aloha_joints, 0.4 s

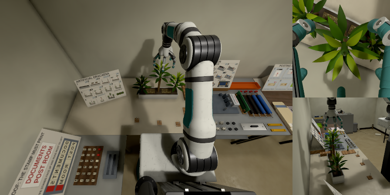R joints -5 40 72 -2 69 -55, 706 47 460, -1 -3 -100, 50 87 -3, 136, tips 0 -76 147, 72 -24 147, 45 61 147, -45 62 147, -73 -23 147. Torso joints 866. Base. Head 0 57. Camera 14 188 1048, 54 0 -84, 0 -100 0
[-0.081, 0.699, 1.254, -0.029, 1.196, -0.959, 0.86, 0.000, -0.076, 0.147, 0.072, -0.024, 0.147, 0.045, 0.061, 0.147, -0.045, 0.062, 0.147, -0.073, -0.023, 0.147, 0.866, 0.000, 0.000, 0.000, -0.001, 1.000]

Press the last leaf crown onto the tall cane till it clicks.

[0.005, 0.571, 1.453, -0.031, 1.126, -1.042, 0.68, 0.000, -0.064, 0.147, 0.055, -0.018, 0.147, 0.035, 0.047, 0.147, -0.036, 0.049, 0.147, -0.056, -0.019, 0.147, 0.866, 0.000, 0.000, 0.000, -0.001, 1.000]
